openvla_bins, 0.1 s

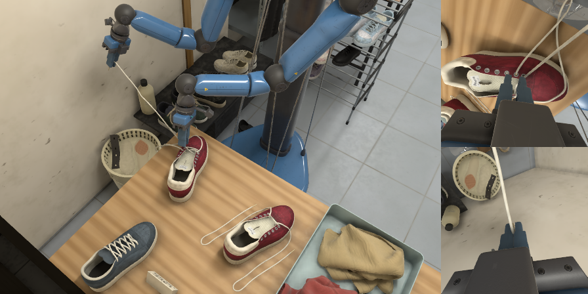R -440 -338 1537, -41 65 64, -60 34 -73, 5. L -136 -20 1402, -10 85 52, 34 -46 82, 12. Base. Camera 2039, 2 -59 -81

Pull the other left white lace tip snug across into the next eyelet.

128 128 128 128 128 128 0 131 135 125 128 128 125 41 128 128 128
